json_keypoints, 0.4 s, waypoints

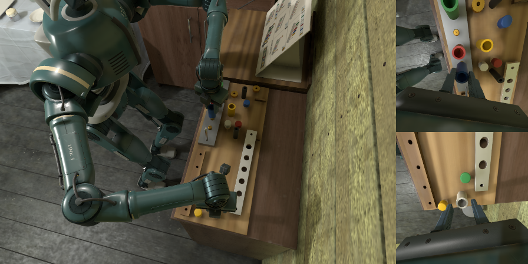R 498 -371 87, 0 0 -100, 99 13 0, 42. L 407 -17 105, 0 1 -100, 92 -38 0, 28. Base. Camera 543 -555 917, -18 46 -87, 97 24 -7
{"right": {"points": [497.9, -371.5, 207.5, 467.6, -375.3, 87.4, 529.1, -367.5, 87.6]}, "left": {"points": [406.4, -18.2, 225.3, 429.1, -26.4, 105.3, 384.5, -8.0, 105.3]}, "base": [0.0, 0.0, 0.000]}

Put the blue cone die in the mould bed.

{"right": {"points": [497.7, -371.6, 207.4, 467.4, -375.4, 87.3, 528.9, -367.5, 87.6]}, "left": {"points": [406.6, -18.2, 215.9, 416.4, -21.1, 95.9, 397.9, -13.4, 95.9]}, "base": [-0.1, 0.0, 0.000]}
